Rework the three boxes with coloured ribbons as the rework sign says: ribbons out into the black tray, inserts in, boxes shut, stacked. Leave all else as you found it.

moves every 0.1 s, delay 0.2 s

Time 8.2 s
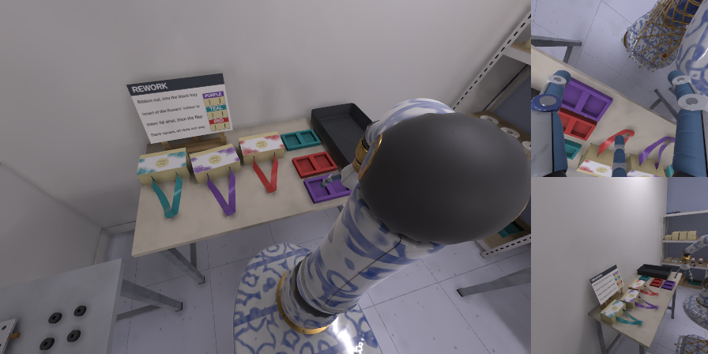C552 R567637336500600500404500471142t500418647i571541647m429541647e534532274

hold
R492500504500501500500t500506500i495497500m505497500
R479502510500502500500t500512500i490494500m510494500
R463503515500504500500t500511500i490494500m510494500
R451504517500506500500t500509499i491495499m509495499
R443504515500506500500t500506500i491495500m509495500
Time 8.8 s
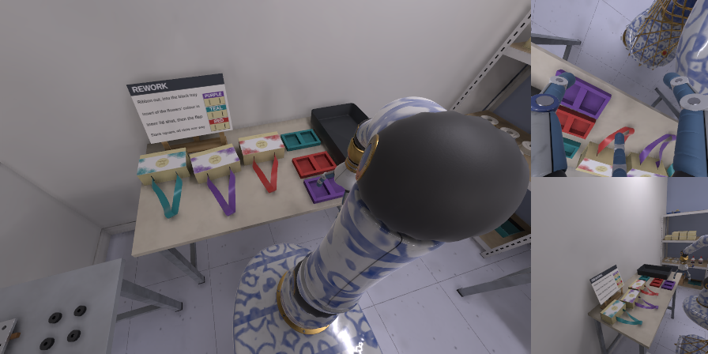C552 R561638338501600500404501473131t500427647i563536647m437537647e533532275

R439505512500506501500t500505500i496498500m503498500
R438505506500506501500t500506500i496498500m504498500
R437505501500506501500t500499500i497498500m503498500
R438505496500506501500t500505501i485491500m515491500
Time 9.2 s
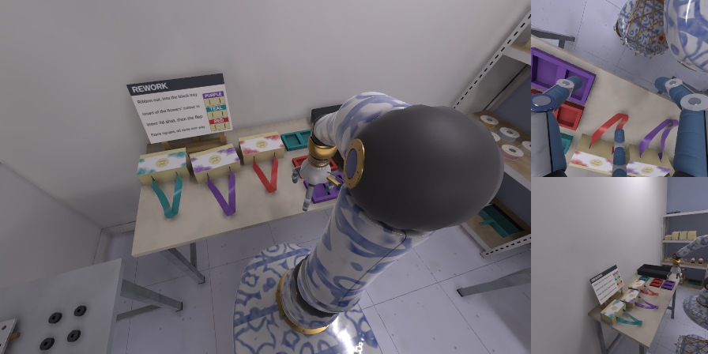C552 R536640345501600500402501482112t500435647i555532647m445532647e531533277

R438505491500506501500t500501500i499499500m502499500
R438505489500506501500t500505500i496498500m504498500
R438505490500506502500t500501499i506504499m494504499
R438505494500506502500
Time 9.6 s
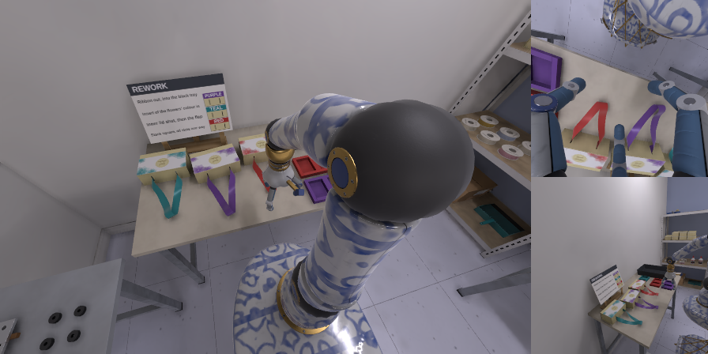C552 R510642343502600500400502491098t500439647i548527647m452527647e528533278

R438505499500506501500i504502500m496502500
R437505502500506501500
R437505503500507501500
R438505503500507502500
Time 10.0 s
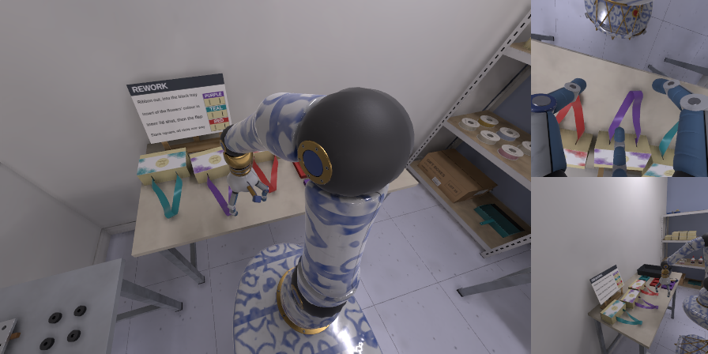C552 R483644341502600500400502500105t500440646i552530646m448530646e522534285

R437505504500506502500
R437505504500506501500
R437505504500506501500
R438505504500506501500
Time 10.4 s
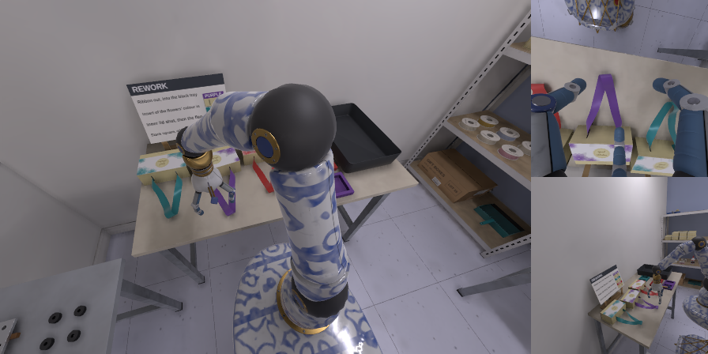C552 R456646343501600500400501509105t500440646i553530647m447530647e510539297

R438505505500506501500
R439506505500506501500
R441505504500506501500
R451504504501505501500
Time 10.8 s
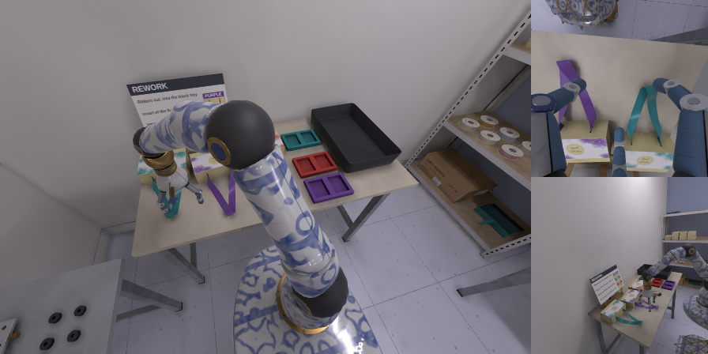C552 R430648345501600499402501518105t500440646i553530647m447530647e494549306

R464503503501504501500
R479502502
R491501502
hold
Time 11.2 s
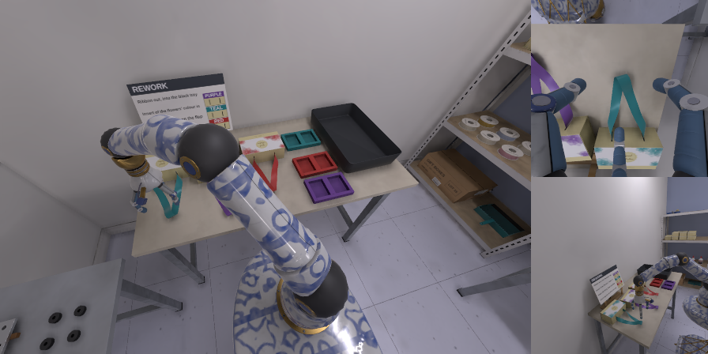C552 R411650346501600500403501525105t500440646i553530647m447530647e479561310

hold
hold
R500502500t500503500
R500514502t500509500i495497500m505497500
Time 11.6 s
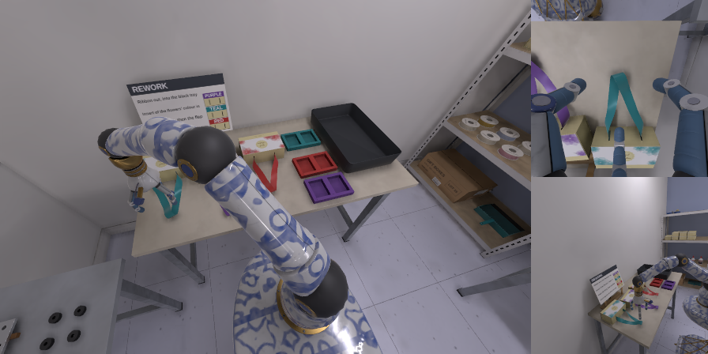C552 R410650346501600500403501525105t500440646i553530647m447530647e478563310

R500528503t500514500i490494500m510495500
R500538504t500510500i490494500m510494500
R501542503i490494500m510494500
R501538503500500501500t500502500i490494500m510494500
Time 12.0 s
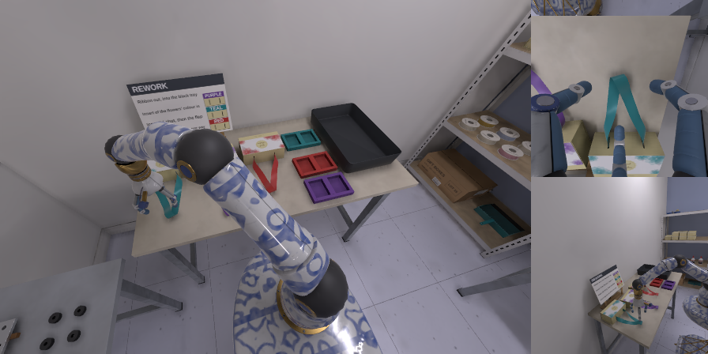C552 R409658347501600500403501525089t500450646i547527647m453527647e477565311

R500532502t500504500i490494500m510494500
R500524501t500509500i489494500m511494500
R500518500t500512500i489494500m511494500
R500509500t500512500i489494500m511494500
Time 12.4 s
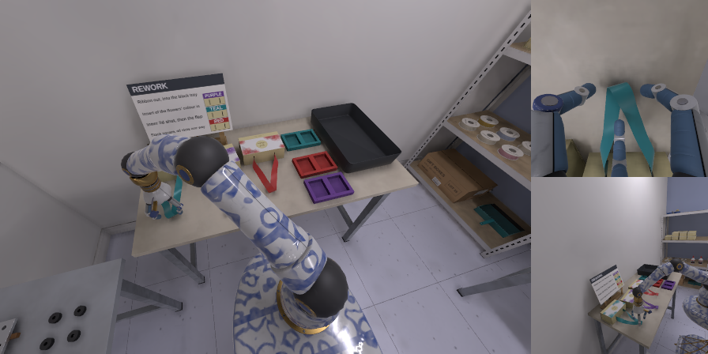C552 R410674348500600500403500525068t500455646i535520647m465520647e473571314

R501503500t500512500i489494500m511494500
Rt500512500i489494500m511494500
Rt500512500i489494499m511493499
Rt500512500i495497499m505497499
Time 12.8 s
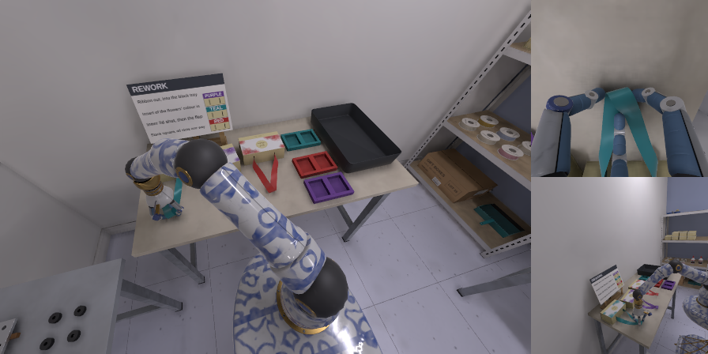C552 R410677348500600500403500525039t500470647i523513647m477513647e472574315

Rt500505500i495497500m505497500
Rt500505500
Rt500504499i495497498m505497498
Rt500513494i485491491m515491491
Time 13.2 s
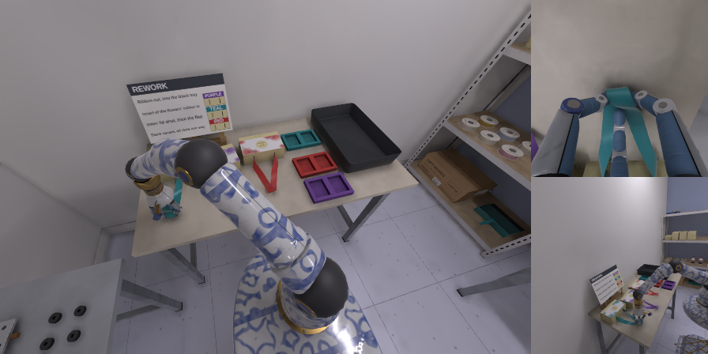C552 R410677348500600500403500525020t500481647i515509647m485509647e472574315

Rt500517491i479488486m521488486
Rt500511495i487492492m513492492
Rt500504498i492497496m508497496
Rt500506498i490496495m510496495
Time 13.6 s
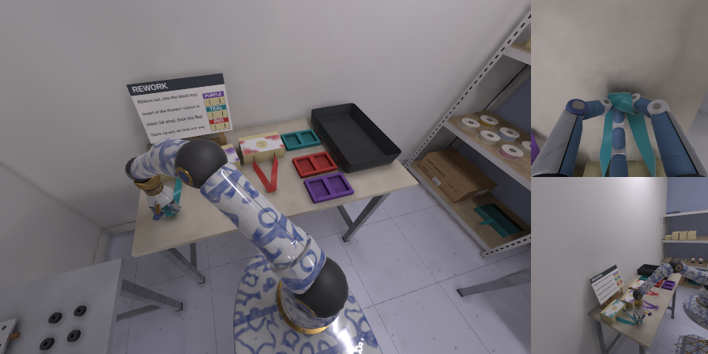C552 R410677348500600500403500525000t500491643i506502642m493502642e472574315

Rt500513492i482491487m518491487
Rt500514492i481490486m520490486
Rt500514491i480490485m521490485
Rt500513492
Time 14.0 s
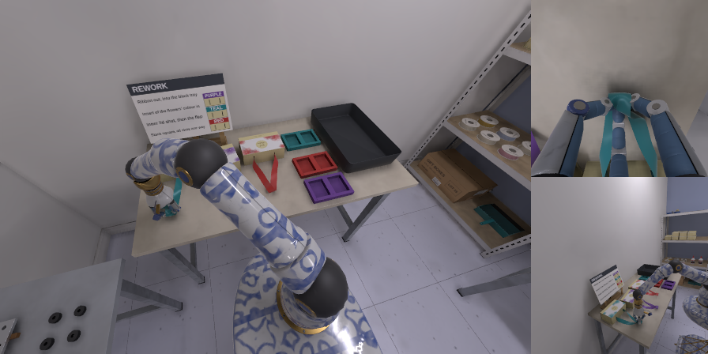C552 R410677348500600500403500525000t500493643i507501642m493502642e472574315

Ri481491486
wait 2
R500499500
R500494500e499494499
R500486500e499486499
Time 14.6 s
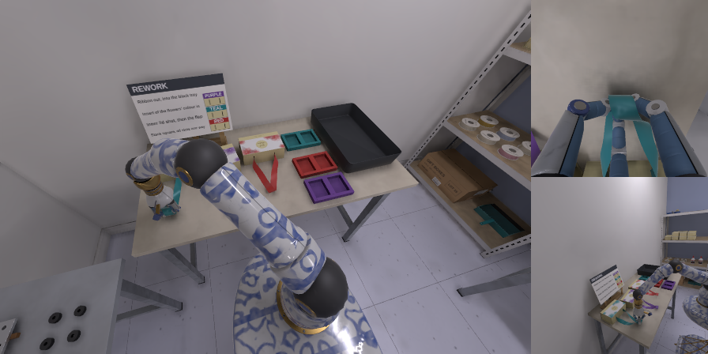C552 R410677348500600500403500525000t500493643i506502642m495502642e472574315

R500478500e500479499
R500475500e501477500
R500475500e501477500
R500479500e500479500
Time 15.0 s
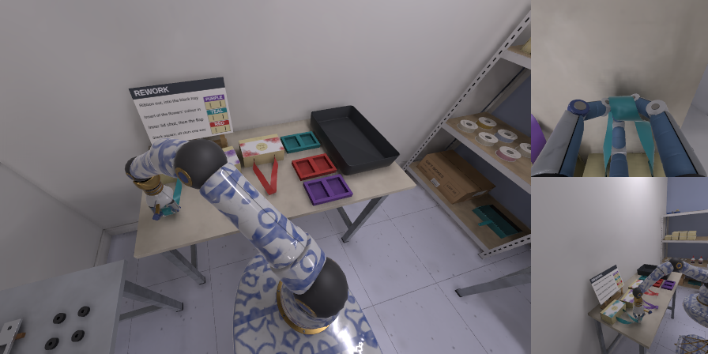C552 R410677348500600500403500525000t500493643i506502642m495502642e472573315

R500486500e498484501
hold
hold
hold
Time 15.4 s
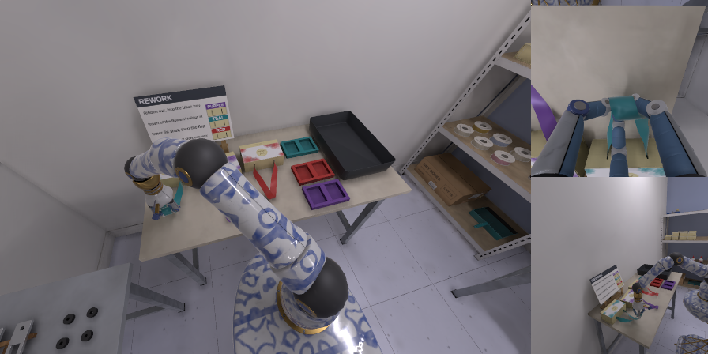C552 R409677348500600500403500525000t500493643i506502642m495502642e472574315

hold
hold
R501484500501496501500
R501467499503492502500
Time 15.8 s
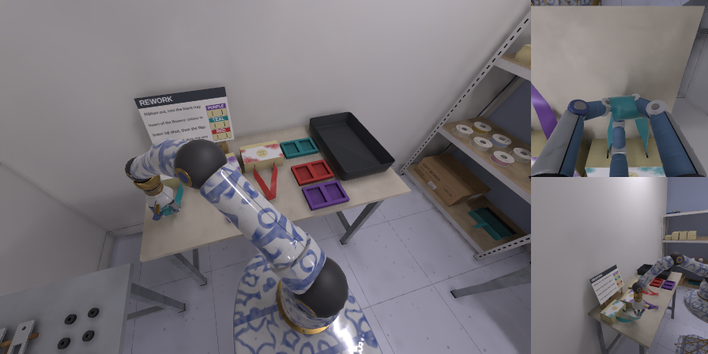C552 R410677348500600500403500525000t500493643i506502642m495502642e472574315

R501450499504489503500
R500441499504486503500
R500436500504484503500
R501435500505484504500
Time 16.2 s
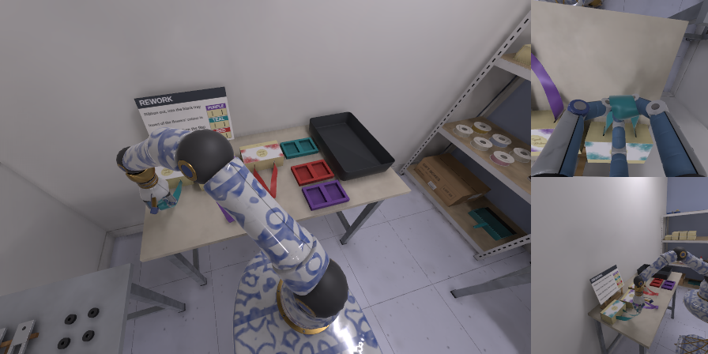C552 R410662348496600504401496512000t500493643i506502642m495502642e476566312

R501435500505484504500
R501435499505485503500
R501436500505485504500
R500436500505486505500
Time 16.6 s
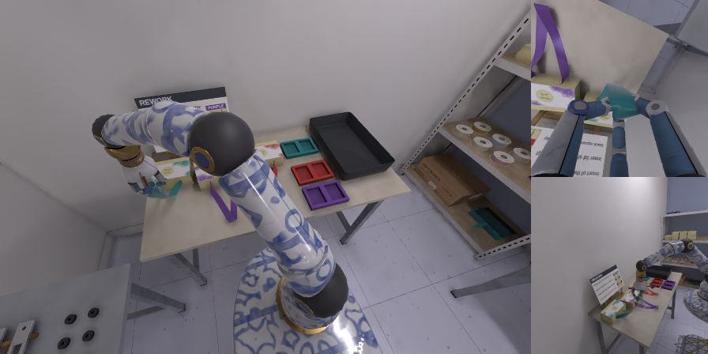C552 R410634348489599510401490488000t500493643i506502642m495502642e486554307

R501435500506487506500
R501435500507489507500
R501435499508491508500
R501436500508493510500
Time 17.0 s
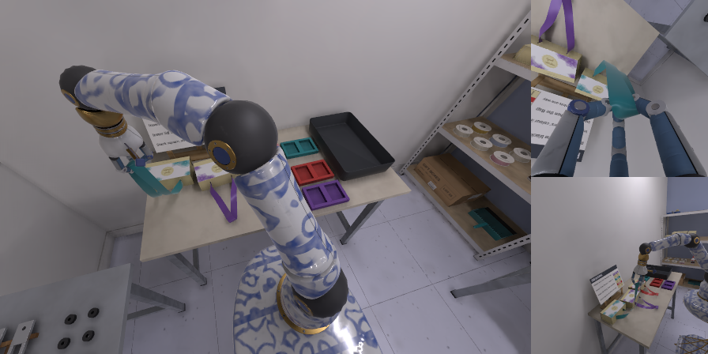C552 R410606348479597515407485467000t500493643i506502642m495502642e494547302

R501437499509495512500
R501436499510497513500
R501436499510498515500
R501437500510499516500
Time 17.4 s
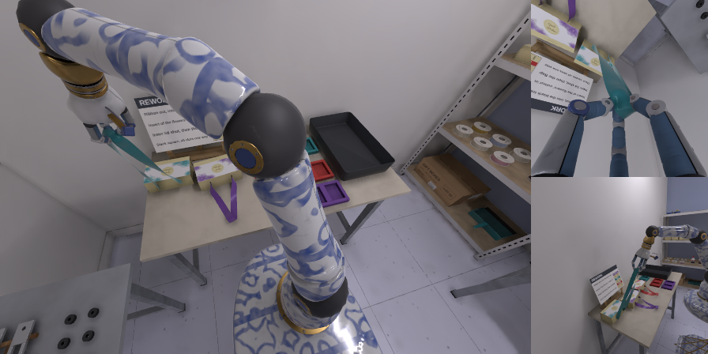C552 R410578348462589524413476456000t500493643i506502642m495502642e502541296

R501439500510500517500
R501443499510500516500
R501454499508500512500
R500468500506500509500
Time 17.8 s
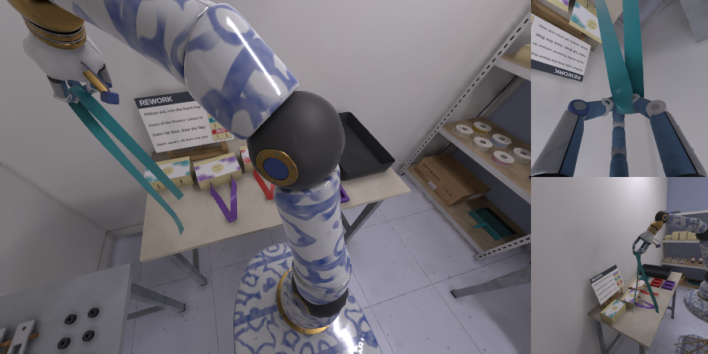C552 R410550348443574536421463451000t500493643i506502642m495502642e510537289

R500484501
hold
R500500500
hold
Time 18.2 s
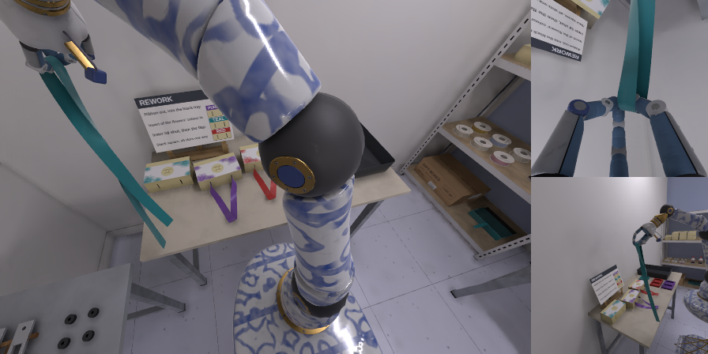C552 R410538348436564541425459448000t500493643i506502642m495502642e513535286

R500500500
hold
B502494500
B505484499
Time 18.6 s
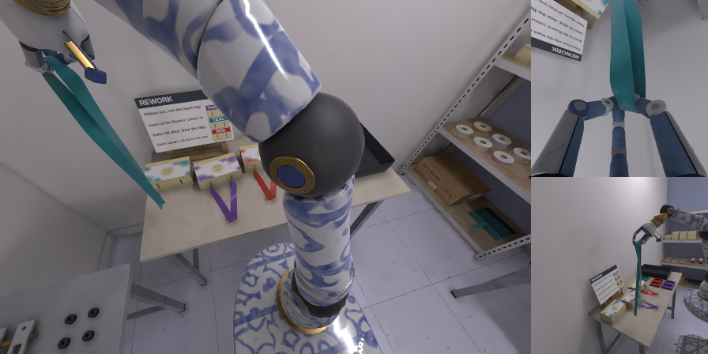C552 R410539348436564541425459448000t500493643i506502642m495502642e513535286

B508473498
B510463498
B513454498
B516447497
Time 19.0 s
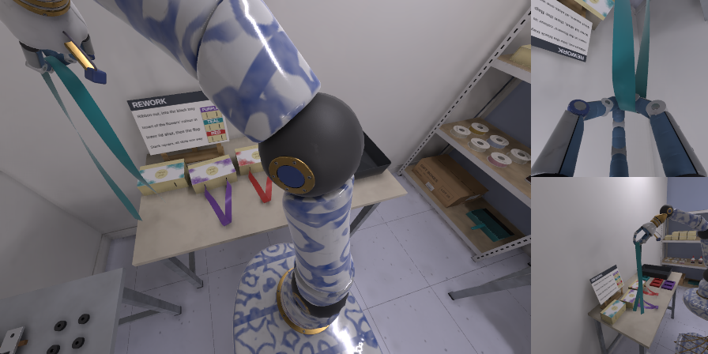C552 R410539348436565541425459448000t500493643i506502642m495502642e511535285

B517442497
B518438497
B518436497
B518437496
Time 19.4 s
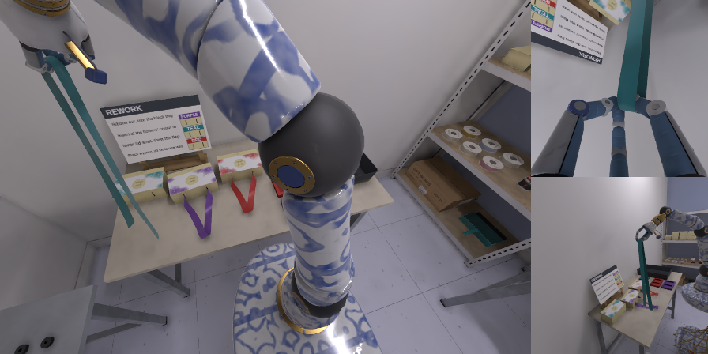C552 R410539348436565541425459448000t500493643i506502642m495502642e510535284

B518440496
B517444497
B514451498
B512459498
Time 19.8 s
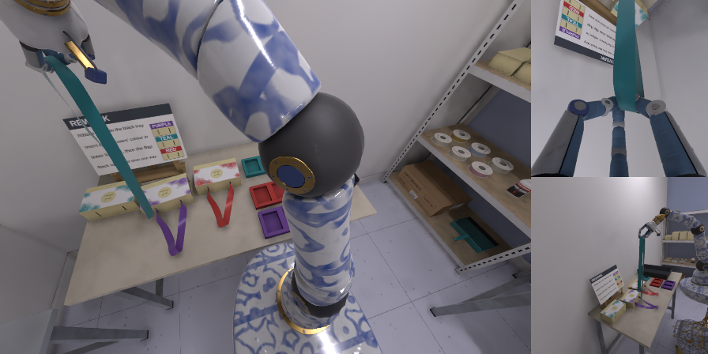C552 R410539348436564541425459448000t500493643i506502642m495502642e510535284

B509469498
B506479499
B503490499
hold
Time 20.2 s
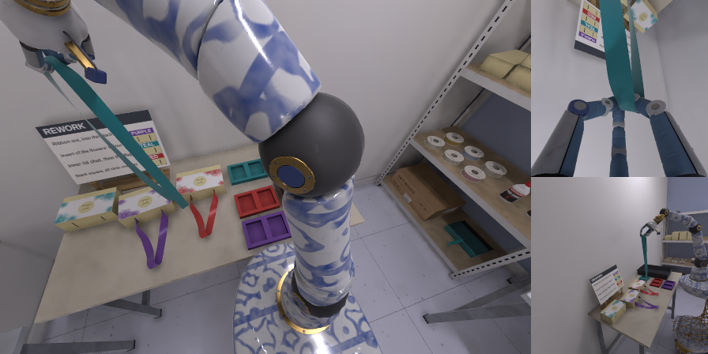C552 R410539348435564541426459448000t500493643i506502642m495502642e511535285

hold
hold
hold
hold
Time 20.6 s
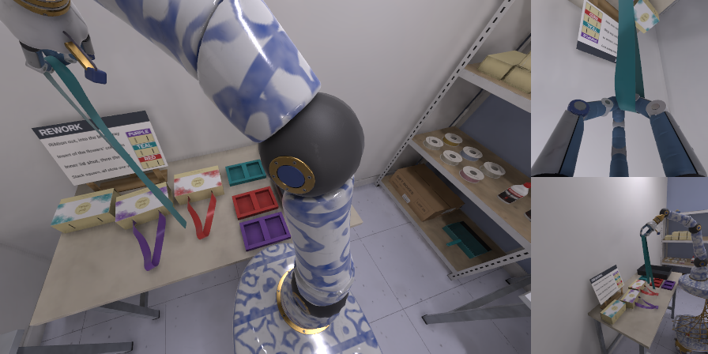C552 R410539348436565541425459448000t500493643i506502642m495502642e513535286

hold
hold
hold
R502500503500501500500
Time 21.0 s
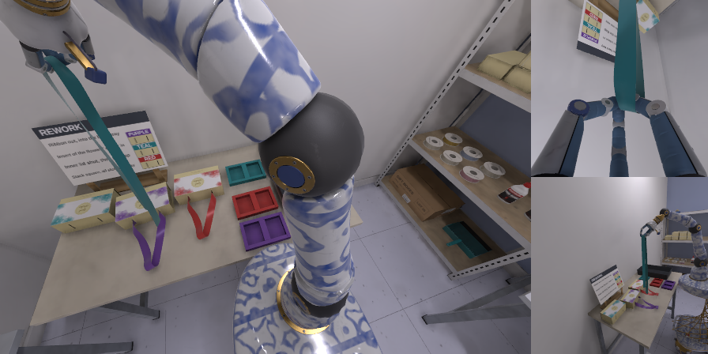C552 R410539348436565541425459448000t500493643i506502642m495502642e513535286

R509500519500504501500
R526499550501511502500
R550499583501519503500
R579499608502526504500
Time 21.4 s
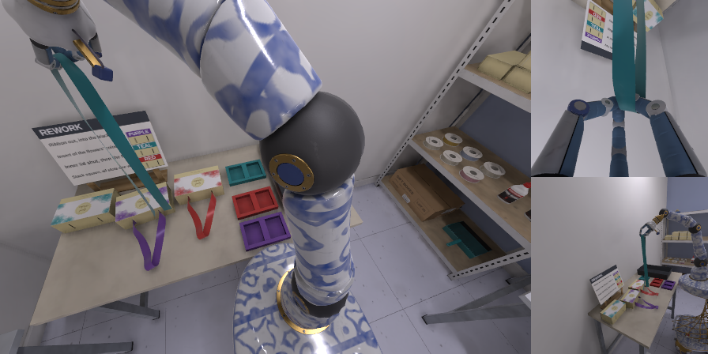C551 R413539354437564544424458451000t500493643i506502642m495502642e513535287

R609498619504532504500
R637497617505535504500
R656497602506536503500
R662497578507535501500t500497503i502503504m498503504
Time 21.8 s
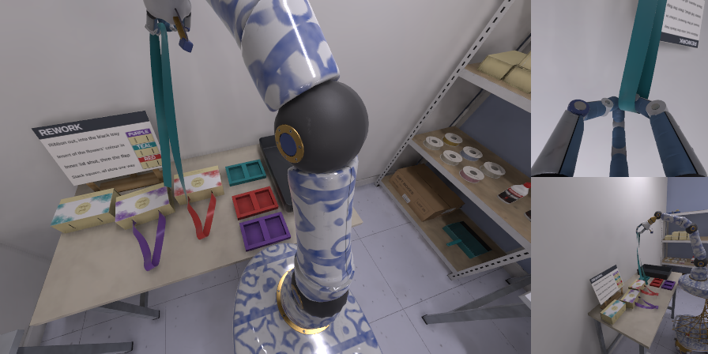C552 R451538400456559568412455483000t500493643i506502642m495502642e517537295

R651496551506532500500
R624496529505526499500t500499503m499502503
R585498514504518499500t500502501i498499501m503499501
R542498505502509499500t500504501i497498501
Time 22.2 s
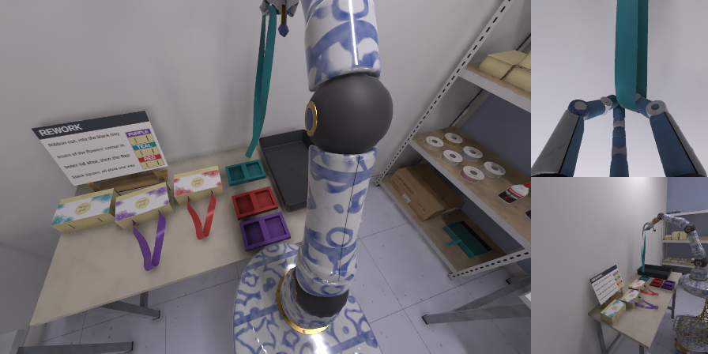C552 R517537430491553585414453520003t500490646i508504646m492504646e527538303

R481499497499496500500t500505500i496498500m504498500
Rt500506500i495497500m505497500
Rt500507499i493497499m506497499
R501500500t500508499i493496499m507496499
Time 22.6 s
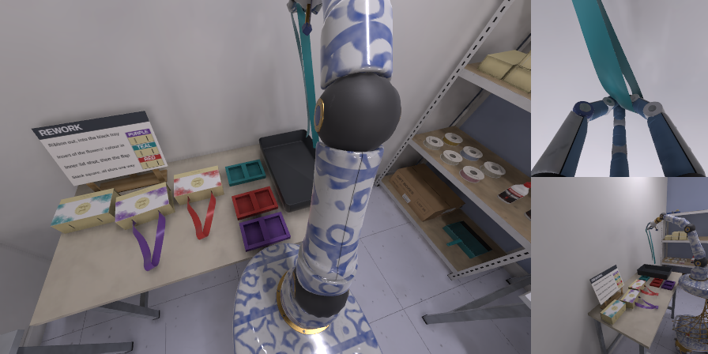C552 R526536431496552586415453524000t500492648i507504648m493504648e530539304

Rt500513493i485491490m516491490
Rt500522487i474484480m527484480
Rt500528481i467480471m534480471
hold
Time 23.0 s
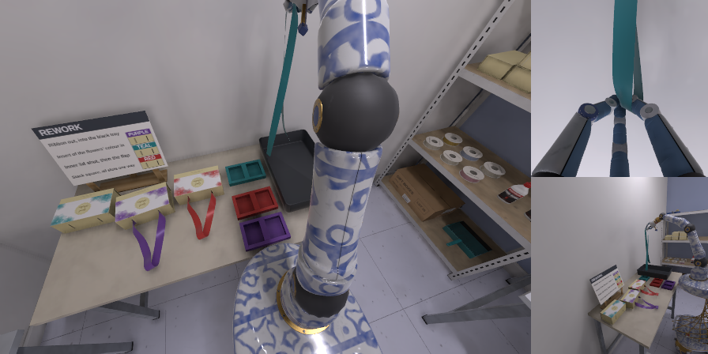C552 R525536431496552586415453524000t500494649i506504649m495504649e529539304

hold
hold
hold
hold
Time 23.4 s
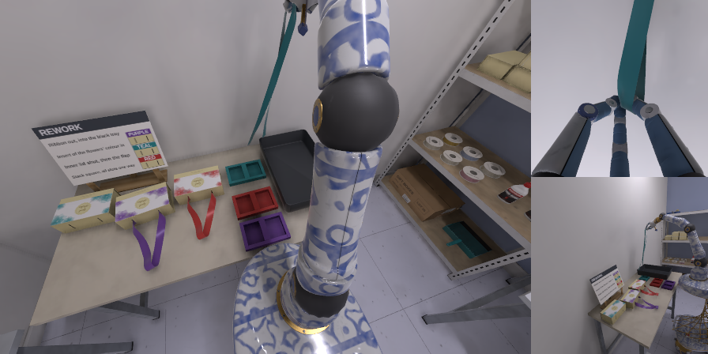C552 R525536431496552586415453524000t500495648i505503649m495504649e529539304

hold
hold
hold
hold
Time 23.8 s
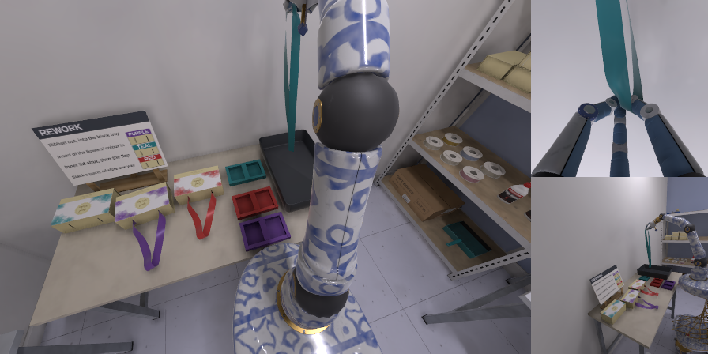C552 R525536431496552586415453524000t500495648i505503649m495504649e529539304

hold
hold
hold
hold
